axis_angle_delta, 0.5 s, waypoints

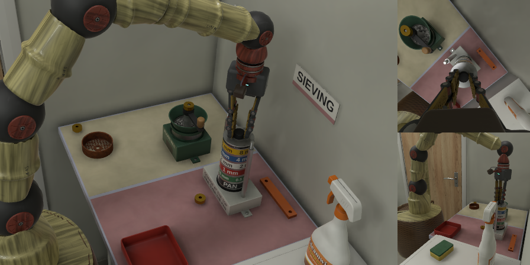R 609 17 223, -1 0 -100, 69 -72 0, 26. Camera -75 -809 1088, 43 64 -64, 86 -51 7

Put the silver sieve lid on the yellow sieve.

position: 0.0 0.0 -0.4; rotation: 0.51 -0.80 -0.30 0.3; gripper: 4.3
